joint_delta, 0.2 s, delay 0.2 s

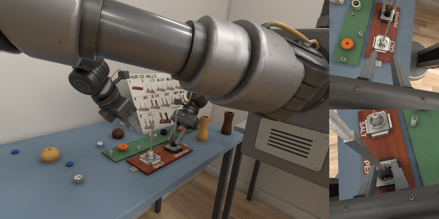R joints 94 20 -119 112 -23 -2 -97, 447 24 50, -3 64 -77, 100 4 0, 29. L joints 114 63 -119 122 -41 24 -112, 440 243 163, 1 -65 -76, -100 -2 0, 29. Torso joints 729. Camera -19 605 392, 65 -71 -28, -72 -69 9

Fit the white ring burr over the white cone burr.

R547560498551491503536500 L440409511428544488499521
